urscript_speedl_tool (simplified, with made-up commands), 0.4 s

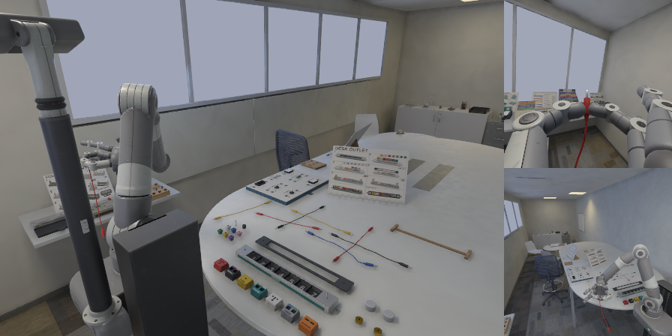R -662 358 1107, -94 -16 -31, -29 -9 95, 4, tips 0 -16 158, 30 94 176, 0 11 161, -30 94 176. Base. Camera 798, -1 35 94, 100 2 0

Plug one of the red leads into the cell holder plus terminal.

speedl(in_tool([0.000, 0.000, 0.000, 0.00, 0.00, 0.00]), a=5)
rq_move(255)
set_thumb([0.000, 0.000, 0.000])
set_index([0.000, 0.000, 0.000])
set_middle([0.000, 0.000, 0.000])
set_ring([0.000, 0.000, 0.000])
set_base([0.025, 0.000, -0.022])
